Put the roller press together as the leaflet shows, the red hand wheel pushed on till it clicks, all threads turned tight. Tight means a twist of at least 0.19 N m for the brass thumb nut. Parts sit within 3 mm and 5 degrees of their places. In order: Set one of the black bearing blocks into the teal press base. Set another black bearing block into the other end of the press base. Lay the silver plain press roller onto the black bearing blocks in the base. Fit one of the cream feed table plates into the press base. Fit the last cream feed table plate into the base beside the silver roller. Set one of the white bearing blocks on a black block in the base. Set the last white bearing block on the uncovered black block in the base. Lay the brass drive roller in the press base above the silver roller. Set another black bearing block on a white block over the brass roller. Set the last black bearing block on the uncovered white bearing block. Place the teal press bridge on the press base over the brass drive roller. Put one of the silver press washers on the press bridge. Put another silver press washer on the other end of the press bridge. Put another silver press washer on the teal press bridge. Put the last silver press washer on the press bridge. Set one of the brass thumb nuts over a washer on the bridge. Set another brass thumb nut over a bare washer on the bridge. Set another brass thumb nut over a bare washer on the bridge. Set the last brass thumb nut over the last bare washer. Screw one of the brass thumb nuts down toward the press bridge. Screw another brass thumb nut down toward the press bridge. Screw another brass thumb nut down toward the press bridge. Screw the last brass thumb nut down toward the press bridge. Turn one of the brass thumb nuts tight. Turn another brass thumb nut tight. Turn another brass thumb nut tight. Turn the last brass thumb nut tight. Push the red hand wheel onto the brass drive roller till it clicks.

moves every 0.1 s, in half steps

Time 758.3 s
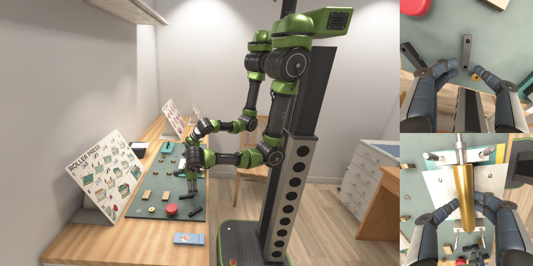C522 R493646503500600502600500495022t500480644i512519646m488519646e582599548 L493654440500600500477500597028t500523646i512478647m488478647e581599441

R502492502t500498500i500502500m500502500 L504536498
R502474502t500497500i500503500m500503500 L504524500
R498452506500502500500t500501500i500499500m500499500 L502514500t500495500i500505500m500505500
R483436531500504500500t500501500i500499500m500499500 Lt500489500i500512500m500511500
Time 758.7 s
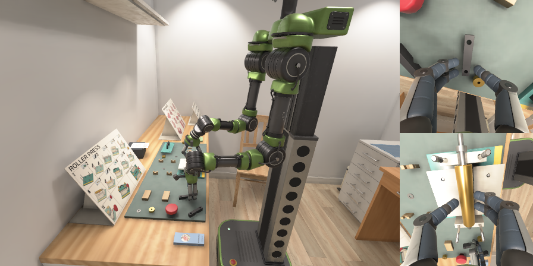C522 R492642503500600502600501495026t500478644i512521646m488521646e581599548 L493658439500600500477500597024t500521646i512480647m488480647e582599441

R464426559500506500500i500501500m500500499 L500504500t500496499i500503499m500503499
R445430588500508500500t500499500m500501500 Lt500497500i500503500m500503500
R433442606498510500500t500498501m500502500 Lt500498499i500502499m500502499
R425464616498512500500m500502501 Lt500493498i500506499m500506499
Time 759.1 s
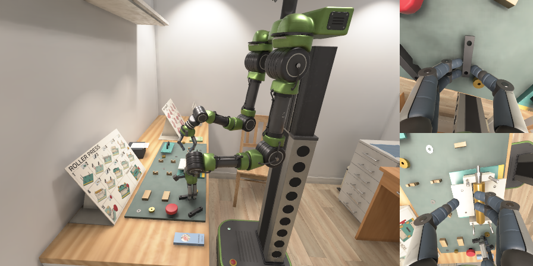C522 R484632516500600501600500491028t500477645i512522646m488522646e578599547 L493658439500600500477500597013t500515645i512485646m488485646e581599441

R422486622500512500500 L502494504t500497500i500503500m500503500
R420506624500512500500t500499500 L504476514500502500500t500499500i500501500m500501500
R420518624500512500500 L507456530500506500500t500494498i500505498m500505498
R420524624500512502500 L512438558500510500500t500489495i500509496m500508496
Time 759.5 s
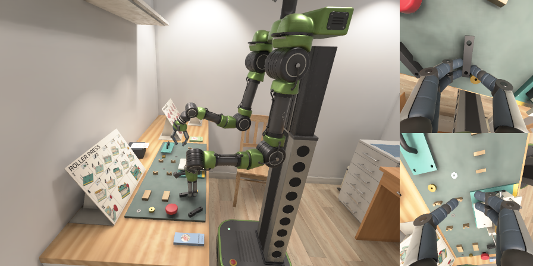C522 R471633535501600501599499484030t500476645i512523646m488523647e571598548 L493654442500600500479500598011t500514645i512486646m488486646e582599441

R420526624500512502500 L514430584500516500500t500488494m500509496
R420526626500514502500 L517426604500518500500t500488495i500510497m500509497
R420528624500514502500 L517424614500520500500t500489496
R422528624500512506500 L519424615502520500500i500510496
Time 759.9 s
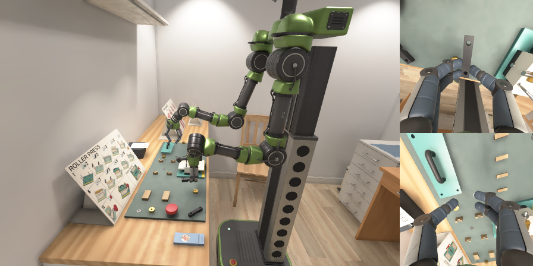C522 R458637554500600500597500477030t500476645i512523646m488523647e561596550 L495643457500600499488501599009t500513644i512487647m488487646e584599441

R425526618500512508500 L519424615502520500500t500490496m500510496
R437522600500510504500 L519428617502520500500
R452516575500508500500 L519432615502520500500
R471508547 L517446606502518500500
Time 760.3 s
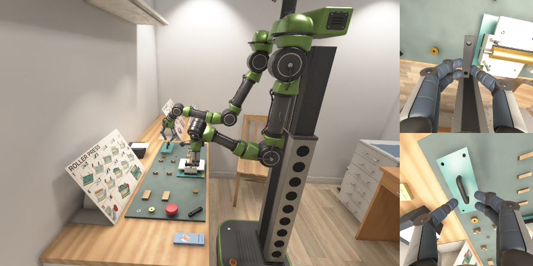C522 R448641569499600500596501472030t500476645i512523646m488523647e552593555 L498632475499600500499500600009t500513644i512487646m488487646e581599441

R487502522500502498500 L515462588502516500500
R496500508 L512478558
hold
hold
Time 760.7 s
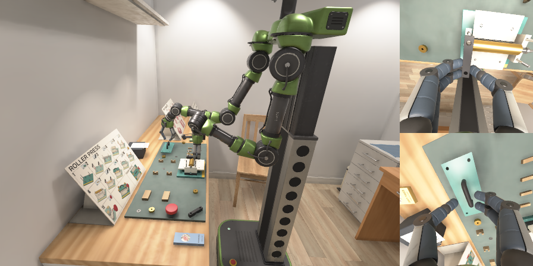C522 R447641571500600499596500472030t500476645i512523646m488523647e549591556 L500629485499600500504500600009t500513644i512487646m488487646e578599442

L502498502
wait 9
R502498498
hold
hold
L500500500
L496504500496500500500
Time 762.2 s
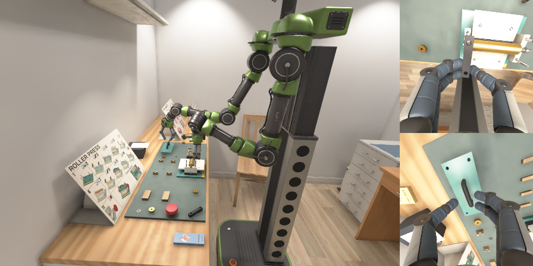C522 R447641571500600500596500472030t500476645i512523646m488523647e549591556 L499629485499600500504500600009t500513644i512487646m488487646e578599442

L492506500494500500500
L490508500492500502500
L490508500492500502500
L490508500
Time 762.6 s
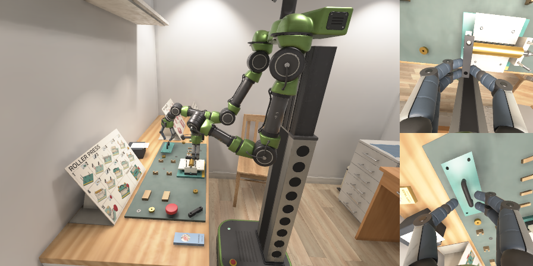C522 R447641571500600500596500472030t500476645i512523646m488523647e549591556 L498630485499600497504503600009t500513644i512487646m488487646e576599443

L494508498494500502500
L496510498
L500512498
L502514500
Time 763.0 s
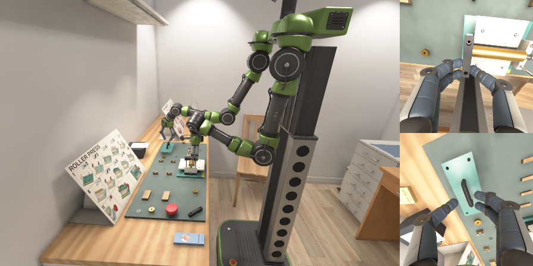C522 R447641571500600500596500472030t500476645i512523646m488523647e549591556 L497631485498600494504506600009t500513644i512487646m488487646e575599443

L502514500
L502514500
L502514500
L502514498
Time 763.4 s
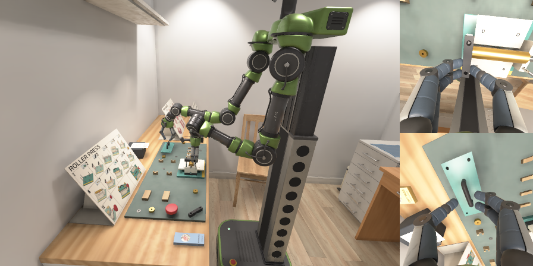C522 R447641571500600500596500472030t500476645i512523646m488523647e549591556 L497634485498600494504506600009t500513644i512487646m488487646e576599443

L502514498
L502514498
L502516500
L502514500
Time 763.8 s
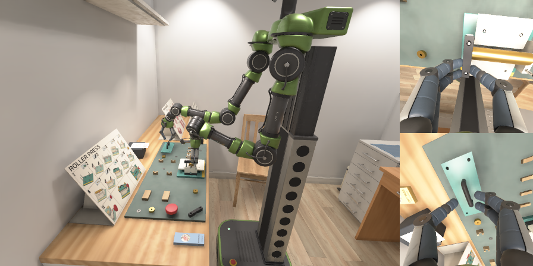C522 R447641571500600500596500472030t500476645i512523646m488523647e549591556 L497636485498600494504506600009t500513644i512487646m488487646e577599443

L502514500
L502512498
L502512498
L502512498
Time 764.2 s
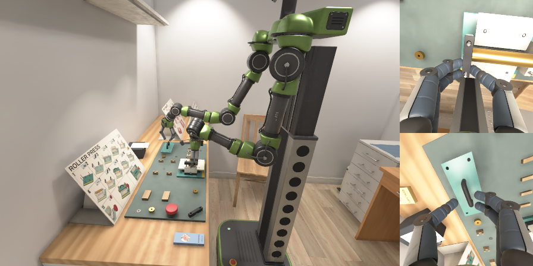C522 R447641571500600500596500472030t500476645i512523646m488523647e549591556 L497639485498600494504506600009t500513644i512487646m488487646e577599442

L502514498
L502514500
L502516500
L502514500
